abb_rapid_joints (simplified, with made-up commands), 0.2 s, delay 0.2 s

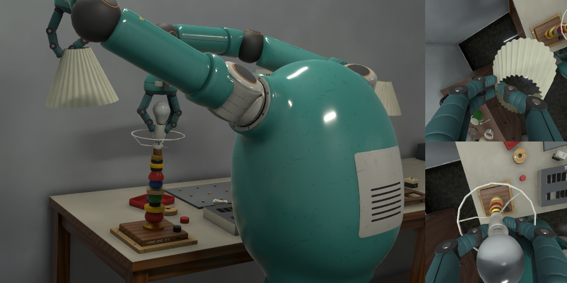R joints 118 15 -73 79 104 -92 -160, 369 150 310, 1 0 -100, -34 -94 -1, 19, tips 0 -18 144, 12 18 145, -12 19 146. L joints 133 96 -86 97 -74 115 -100, 391 424 502, 13 17 -98, -61 -76 -22, 0, tips 0 8 145, 12 -6 147, -12 -6 147. Torso joints 473. Base. Camera -885 1181 601, 70 -69 -19, -69 -72 7
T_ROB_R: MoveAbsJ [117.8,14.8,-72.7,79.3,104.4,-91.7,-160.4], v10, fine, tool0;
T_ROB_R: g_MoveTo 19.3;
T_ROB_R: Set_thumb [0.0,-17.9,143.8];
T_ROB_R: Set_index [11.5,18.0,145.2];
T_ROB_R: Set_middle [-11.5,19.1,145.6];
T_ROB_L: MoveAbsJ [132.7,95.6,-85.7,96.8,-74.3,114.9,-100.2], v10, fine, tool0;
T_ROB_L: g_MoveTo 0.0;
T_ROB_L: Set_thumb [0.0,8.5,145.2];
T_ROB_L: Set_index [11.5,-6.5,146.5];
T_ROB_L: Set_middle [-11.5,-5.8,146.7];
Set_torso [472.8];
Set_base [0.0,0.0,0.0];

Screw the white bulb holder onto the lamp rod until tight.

T_ROB_R: MoveAbsJ [117.4,14.7,-72.9,79.5,104.1,-91.4,-160.3], v20, fine, tool0;
T_ROB_R: g_MoveTo 4.6;
T_ROB_R: Set_thumb [0.0,2.1,134.8];
T_ROB_R: Set_index [11.5,1.6,139.1];
T_ROB_R: Set_middle [-11.5,0.3,138.6];
T_ROB_L: Set_thumb [0.0,1.1,142.1];
T_ROB_L: Set_index [11.5,-1.6,144.3];
T_ROB_L: Set_middle [-11.5,-0.1,144.1];
Set_base [-0.1,0.0,0.0];
